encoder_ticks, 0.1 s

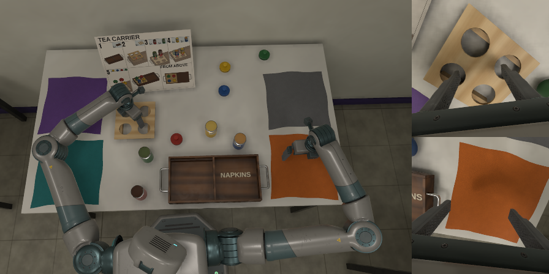R joints 16 104 -5 111 107 -95 19, 403 -578 142, 0 0 -100, 0 -100 0, 128. L joints 94 27 -88 85 93 -94 10, 672 136 42, 0 1 -100, -74 -67 0, 90. Torso joints 558. Base. Camera 95 -155 1417, 32 -3 -95, -8 -100 0
2226,3236,1993,3306,3266,964,2261,128,3113,2355,1044,3018,3104,979,2167,90,558,0,0,2048

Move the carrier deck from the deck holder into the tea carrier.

2226,3236,1993,3306,3266,964,2261,128,3097,2356,1039,3021,3090,993,2168,90,558,0,0,2048
